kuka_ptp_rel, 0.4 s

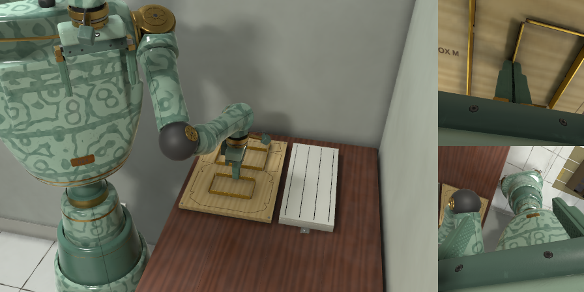R joints 135 2 -93 82 -88 116 -138, 344 56 514, 0 0 -100, 0 -100 0, 110. L joints 65 -10 127 125 -15 -92 -48, 145 434 16, 0 0 -100, 82 -58 0, 1. Torso joints 430. Base. Camera 1180 -36 961, -75 30 -59, 37 93 0

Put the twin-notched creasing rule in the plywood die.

R: PTP_REL {A1 0.01, A2 0.03, A3 0.03, A4 0.07, A5 0.01, A6 -0.01, A7 0.05}
L: PTP_REL {A1 -0.02, A2 0.00, A3 -0.05, A4 -0.03, A5 -0.15, A6 -0.01, A7 0.03}
L: GRIP(13.9)
